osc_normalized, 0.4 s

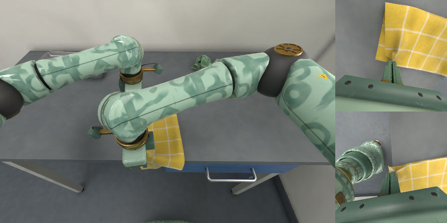R 323 77 896, 0 0 -100, 99 14 0, 2. L 529 108 894, 0 0 -100, -99 -15 0, 2. Base. Head 0 52. Camera 160 0 1321, 62 0 -79, 0 -100 0

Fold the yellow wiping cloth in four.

[-0.061, -0.010, 0.015, 0.000, 0.000, 0.000, 0.48, 0.073, 0.012, 0.013, 0.000, 0.000, 0.000, 0.46, 0.000, 0.000, 0.000, 0.000, 0.000]
